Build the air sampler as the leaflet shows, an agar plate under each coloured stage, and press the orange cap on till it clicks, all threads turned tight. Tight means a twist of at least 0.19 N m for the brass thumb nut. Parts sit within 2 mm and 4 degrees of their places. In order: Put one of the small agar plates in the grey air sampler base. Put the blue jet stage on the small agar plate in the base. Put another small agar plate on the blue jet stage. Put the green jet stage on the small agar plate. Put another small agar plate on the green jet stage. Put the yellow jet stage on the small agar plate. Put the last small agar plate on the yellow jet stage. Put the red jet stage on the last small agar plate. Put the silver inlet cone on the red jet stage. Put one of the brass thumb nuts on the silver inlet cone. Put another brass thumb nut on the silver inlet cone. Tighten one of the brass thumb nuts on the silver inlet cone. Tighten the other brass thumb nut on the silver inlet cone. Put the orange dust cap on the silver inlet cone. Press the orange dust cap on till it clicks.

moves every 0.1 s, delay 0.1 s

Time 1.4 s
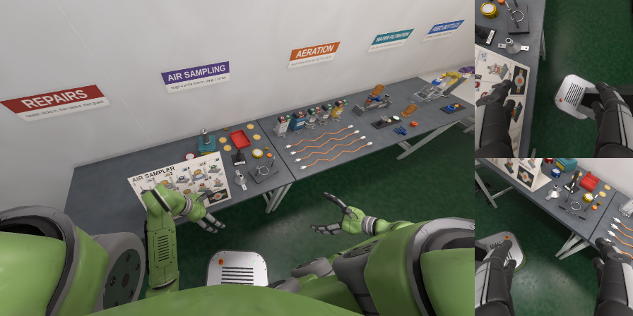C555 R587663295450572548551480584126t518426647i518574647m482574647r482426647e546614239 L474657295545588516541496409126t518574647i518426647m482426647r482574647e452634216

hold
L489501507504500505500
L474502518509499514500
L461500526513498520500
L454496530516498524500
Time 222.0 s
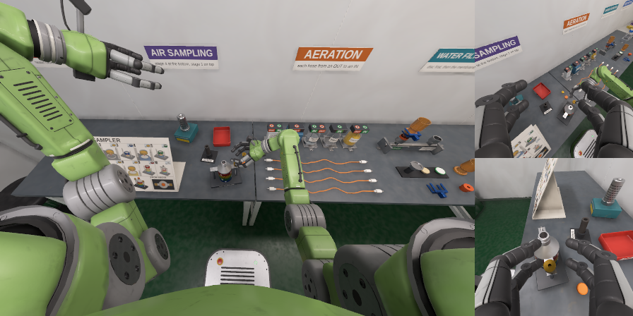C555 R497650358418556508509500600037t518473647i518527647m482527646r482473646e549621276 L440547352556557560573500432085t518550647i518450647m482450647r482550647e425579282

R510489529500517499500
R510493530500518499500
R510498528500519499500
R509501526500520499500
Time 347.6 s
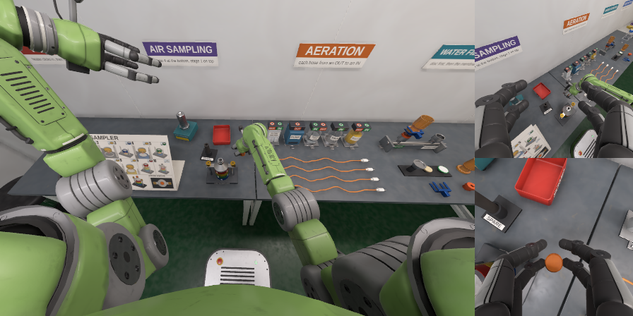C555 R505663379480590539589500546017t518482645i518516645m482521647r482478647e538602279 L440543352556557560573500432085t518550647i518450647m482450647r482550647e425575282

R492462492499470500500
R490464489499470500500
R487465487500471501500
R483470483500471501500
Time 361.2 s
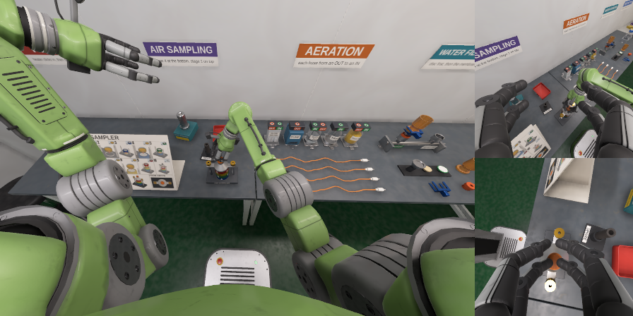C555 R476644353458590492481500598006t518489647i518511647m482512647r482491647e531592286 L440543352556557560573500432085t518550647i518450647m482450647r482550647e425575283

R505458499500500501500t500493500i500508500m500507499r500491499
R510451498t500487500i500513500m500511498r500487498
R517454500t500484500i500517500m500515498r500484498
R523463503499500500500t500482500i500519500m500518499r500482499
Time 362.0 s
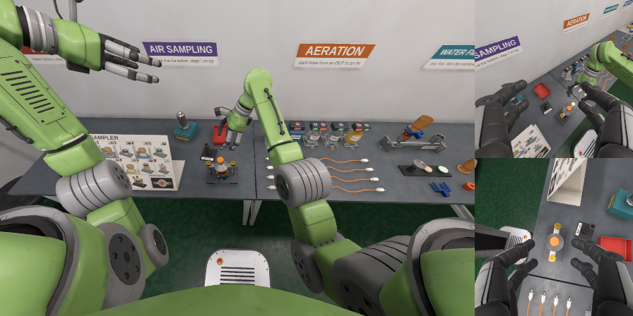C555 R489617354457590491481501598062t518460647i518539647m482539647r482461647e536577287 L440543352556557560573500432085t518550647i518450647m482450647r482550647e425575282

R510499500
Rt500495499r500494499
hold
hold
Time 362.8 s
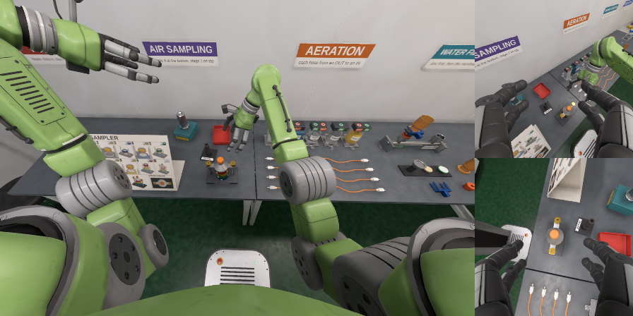C555 R493616355457590490481502598095t518444646i518555647m482556647r482445646e537577287 L440543351556557560573500432085t518550647i518450647m482450647r482550647e425575282

hold
hold
hold
hold
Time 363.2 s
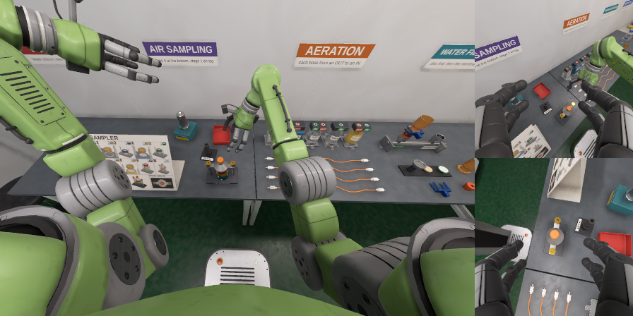C555 R493616355457590491481501598095t518444646i518555647m482556647r482445646e537577287 L440543351556557560573500432085t518550647i518450647m482450647r482550647e425575282

done
